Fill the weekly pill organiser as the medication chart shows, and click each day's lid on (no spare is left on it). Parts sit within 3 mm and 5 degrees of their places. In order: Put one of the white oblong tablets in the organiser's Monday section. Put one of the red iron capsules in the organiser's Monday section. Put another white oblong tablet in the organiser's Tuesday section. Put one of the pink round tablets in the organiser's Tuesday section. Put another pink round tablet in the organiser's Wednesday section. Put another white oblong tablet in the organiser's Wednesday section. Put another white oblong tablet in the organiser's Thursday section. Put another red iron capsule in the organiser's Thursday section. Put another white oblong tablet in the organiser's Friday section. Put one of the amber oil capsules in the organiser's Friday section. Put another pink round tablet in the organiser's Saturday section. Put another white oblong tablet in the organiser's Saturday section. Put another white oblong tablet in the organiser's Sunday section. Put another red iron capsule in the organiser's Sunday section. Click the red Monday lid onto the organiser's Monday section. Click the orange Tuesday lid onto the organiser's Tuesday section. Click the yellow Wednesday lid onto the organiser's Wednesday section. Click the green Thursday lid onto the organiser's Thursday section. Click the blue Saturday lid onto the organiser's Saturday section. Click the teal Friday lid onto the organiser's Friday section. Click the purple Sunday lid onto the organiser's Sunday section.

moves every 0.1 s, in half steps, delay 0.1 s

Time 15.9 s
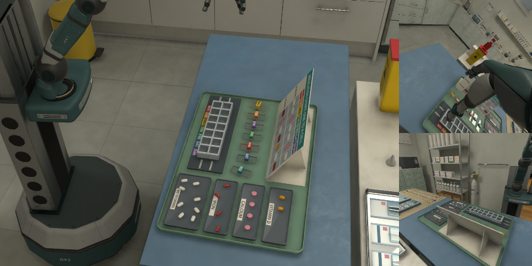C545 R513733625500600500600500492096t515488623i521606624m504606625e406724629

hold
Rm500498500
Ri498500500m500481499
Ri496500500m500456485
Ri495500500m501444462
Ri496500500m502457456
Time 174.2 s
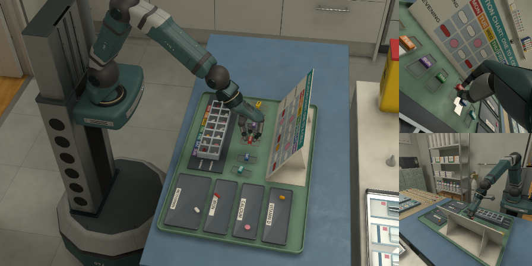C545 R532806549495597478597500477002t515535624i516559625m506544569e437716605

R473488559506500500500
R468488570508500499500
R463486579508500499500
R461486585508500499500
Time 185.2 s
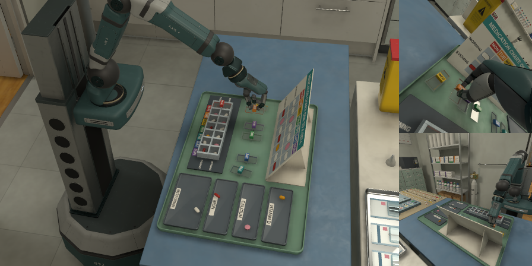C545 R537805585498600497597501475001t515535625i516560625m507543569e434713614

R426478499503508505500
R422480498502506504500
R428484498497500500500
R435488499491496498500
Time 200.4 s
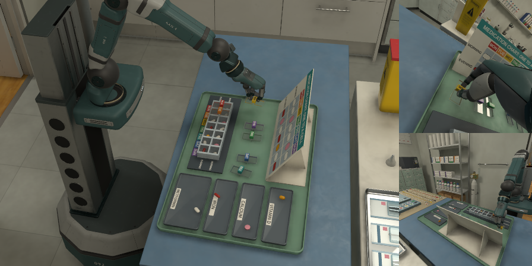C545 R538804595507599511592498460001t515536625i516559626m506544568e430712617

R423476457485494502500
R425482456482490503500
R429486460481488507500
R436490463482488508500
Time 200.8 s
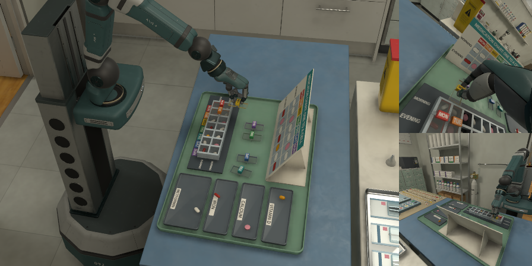C545 R522799586506600500593494465001t515536625i516559626m506544568e416709619

R444496467482490508500
R453504472486490507500
R466510478489492506500
R479516484493496505500
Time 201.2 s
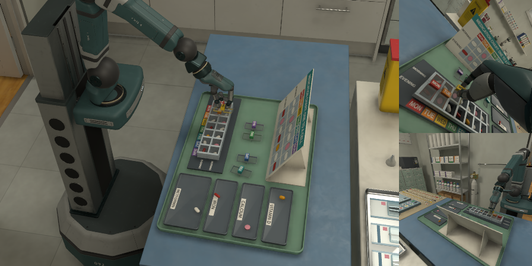C545 R510798580502599488596495473001t515536625i516559626m506544568e408708622

R491520492
R495514496
hold
hold
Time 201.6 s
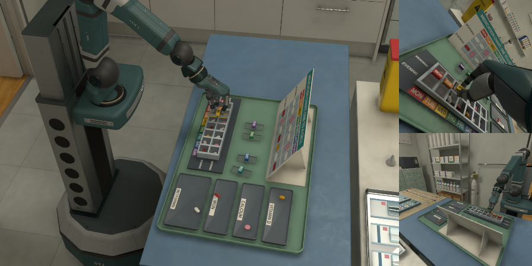C545 R507802577500599485597496475001t515536625i516559626m506544568e408708622

hold
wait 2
Rt502506498
hold
hold
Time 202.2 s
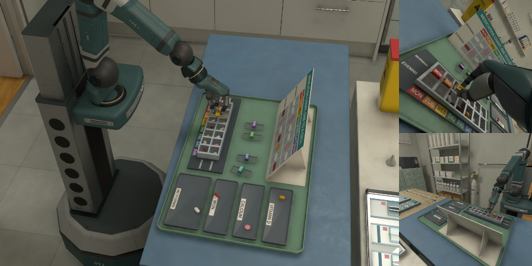C545 R507801577500599485597496475001t516536625i516559626m506544568e408708622

R500508500
R500514500499498502500
R503516500
R501514498
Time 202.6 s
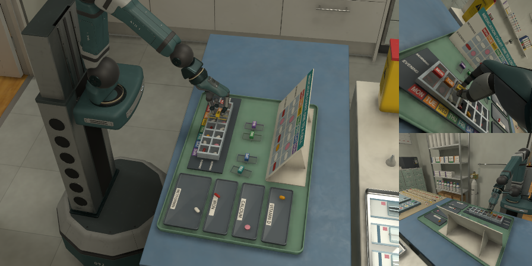C545 R507803577499599484597497476001t516536625i516559626m506544568e409708621

R500512497
R498510496500502500500
R498512496
R498514496500502500500
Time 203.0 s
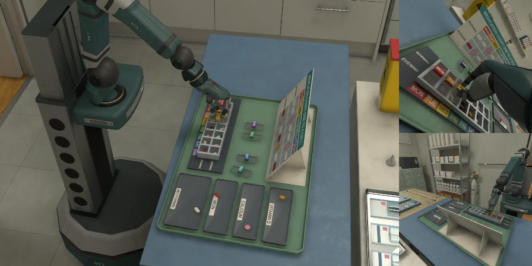C545 R508805577500599484597497475001t516536625i516559626m506544568e411708621

R497512497
hold
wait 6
R498502499502500504500
R500496500
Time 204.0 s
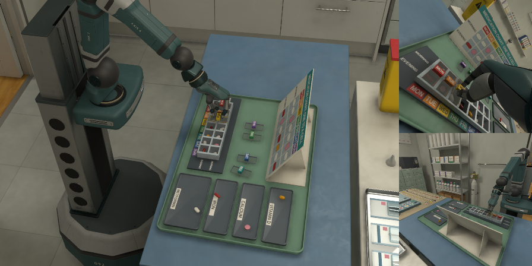C545 R507805577500599485597496475001t516536624i516560626m506544568e410708621

R502498501503502503500
R500504503503502503500t500505499
R501510498
R500512497
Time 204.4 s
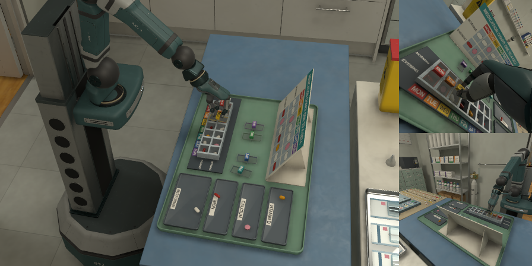C545 R507805577497599487597499474001t516535625i516559626m506544568e411708620

hold
hold
R500512497
hold
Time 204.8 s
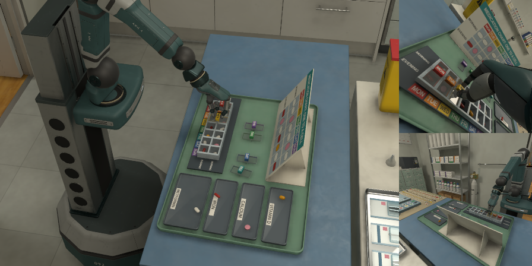C545 R507806577497599487597499474002t515535625i516559626m506544568e411708620

hold
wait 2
R500500500
R500494500497496500500
R500492503493492499500
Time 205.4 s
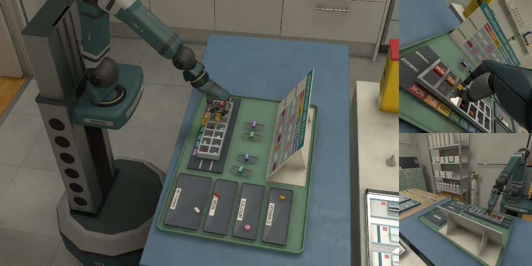C545 R507805577496599487597500474002t516535625i516559626m506544568e411708620

R500494503491492498500
R500502503494494498500
R502510501496496499500
R500512500
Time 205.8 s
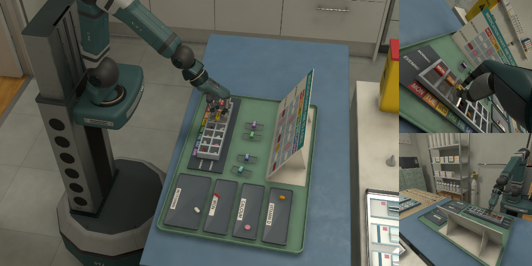C545 R507805577498598482598498479002t516535625i516559626m506544568e410708621

R500510500
R500508500
hold
hold
